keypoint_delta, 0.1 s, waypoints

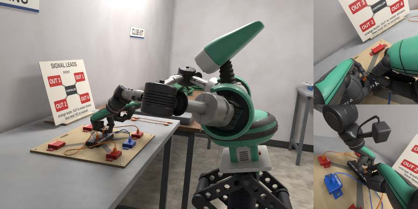R -120 360 1323, -13 91 -40, -94 -24 -25, 0, tips 26 81 91, 21 107 124, 6 43 74, -10 41 66, -22 39 60. L -196 385 1289, 4 98 18, 95 2 -32, 0, tips 19 -35 107, 19 -53 108, 7 -45 63, -10 -43 56, -22 -42 51. Base. Camera 419, 1 19 98, 100 -8 0

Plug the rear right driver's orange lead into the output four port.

R498507498t500503496i500499501m500500500r500500499l500500500 L501503500500500501500500500t502477485i505521481m500500500r500500500l501500500 B500500500
